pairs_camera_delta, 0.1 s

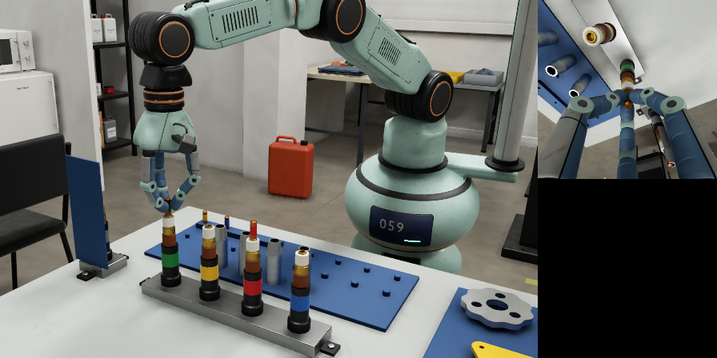R -160 36 841, -2 95 32, -100 -2 -1, 5, tips 0 -10 146, 9 6 146, -9 5 146. Base. Camera 469, 2 -95 -32

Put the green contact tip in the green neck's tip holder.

position x=+0 y=+4 z=+1 grip=-5 thumb thumb_x=+0 thumb_y=+10 thumb_z=-5 index index_x=-13 index_y=-9 index_z=-8 middle middle_x=+14 middle_y=-6 middle_z=-8 | base forward=+0 left=+0 turn_left=+0.0
